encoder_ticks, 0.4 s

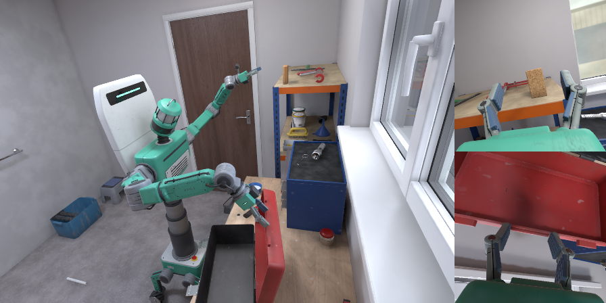R joints 120 47 70 63 -74 -66 2, 715 -456 339, 57 12 -81, -21 98 0, 68. L joints 134 74 94 102 -131 -38 -134, 531 502 712, 94 -1 34, -1 -100 -2, 95. Torso joints 345. Base. Camera 858 -1151 950, -31 85 -43, 95 29 -11
3415,2579,2843,2759,1202,1302,2071,68,3576,2891,3113,3203,557,1615,526,95,345,0,0,2048

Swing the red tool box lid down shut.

3470,2735,2842,2993,1116,1353,2169,58,3576,2890,3113,3202,557,1615,526,95,344,0,0,2048
